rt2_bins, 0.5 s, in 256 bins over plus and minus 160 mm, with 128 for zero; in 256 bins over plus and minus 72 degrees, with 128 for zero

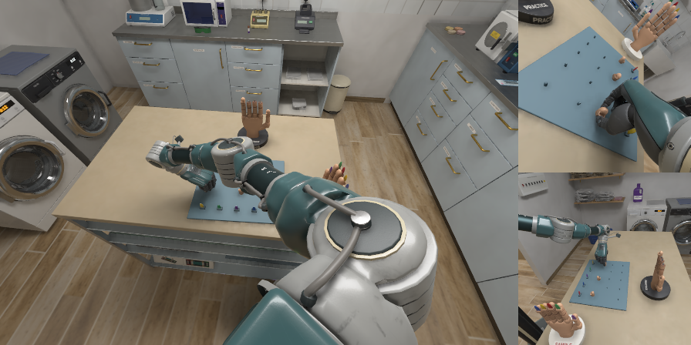R 562 -250 27, -2 -2 -100, -78 -62 3, 5, tips 15 32 124, 16 60 125, 6 43 72, -10 40 64, -21 39 57. Base. Camera 106 -58 717, 41 -44 -80, -73 -68 0

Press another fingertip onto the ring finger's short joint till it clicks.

0 130 122 147 128 128 128 255 128 129 127 129 126 126 128 128 125 128 128 124 128 128 125 128 128 128
